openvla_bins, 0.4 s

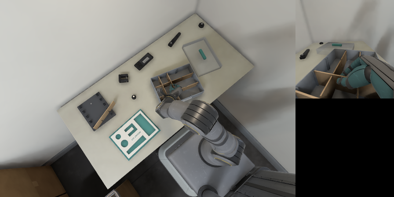R 139 -72 1005, -19 -46 87, 96 -29 6, 0, tips 14 33 105, 14 46 106, 6 37 55. Base. Camera 992, -3 -31 -95

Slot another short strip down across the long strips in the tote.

128 128 126 128 128 128 9 128 125 128 128 131 128 128 128 128 128 128 128
